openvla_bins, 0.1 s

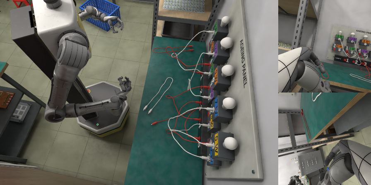R -107 -106 1173, -22 -97 14, 63 -3 78, 10, tips 17 32 122, 18 70 123, 7 47 80, -11 43 71. L -145 -457 1268, 47 87 13, -86 42 29, 11, tips 17 -32 122, 18 -70 124, 7 -47 80, -11 -44 71. Base. Camera 1868, -2 -45 -90

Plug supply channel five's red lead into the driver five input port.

128 128 128 128 128 128 25 128 128 128 128 128 128 128 128 128 128 128 128 128 128 128 128 128 128 27 128 128 128 128 128 128 128 128 128 128 128 128 128 124 122
